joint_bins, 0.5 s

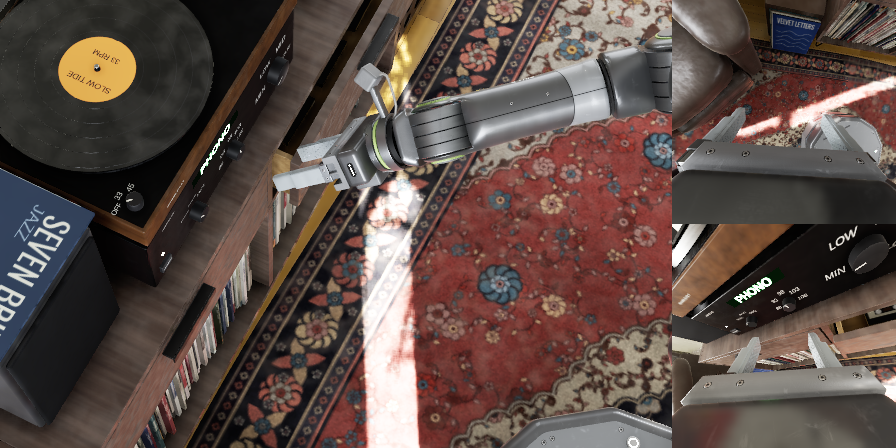R joints -22 42 99 13 -25 -109, 424 -514 83, 80 -19 -58, -51 -71 -48, 69. L joints 17 13 99 25 -100 158, 526 240 122, 24 -20 -95, -54 -84 5, 110. Torso joints 686. Camera 550 141 1358, -12 -40 -91, -98 17 5

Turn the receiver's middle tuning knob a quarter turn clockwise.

120 131 140 119 124 140 160 128 128 128 128 128 128 255 128
